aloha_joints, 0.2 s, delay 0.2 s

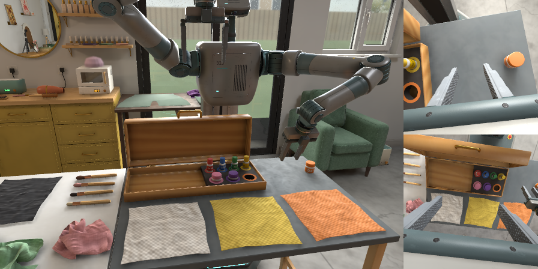R joints 136 41 -93 118 -47 97 -101, 405 -178 511, 0 0 -100, 0 100 0, 128. L joints 94 42 -117 119 -75 73 -109, 394 205 96, -42 -1 -91, -2 100 0, 58. Torso joints 747. Base. Camera 1376 -341 600, -92 15 -36, 16 99 1
[1.632, 0.731, -2.043, 2.085, -1.305, 1.282, -1.900, 0.45, 2.367, 0.723, -1.627, 2.062, -0.821, 1.699, -1.769, 1.00, 0.747, 0.000, 0.000, 0.000]

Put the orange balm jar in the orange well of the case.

[1.652, 0.933, -2.108, 2.117, -1.368, 1.323, -2.055, 0.45, 2.365, 0.723, -1.629, 2.063, -0.823, 1.697, -1.769, 1.00, 0.748, 0.000, 0.000, 0.000]
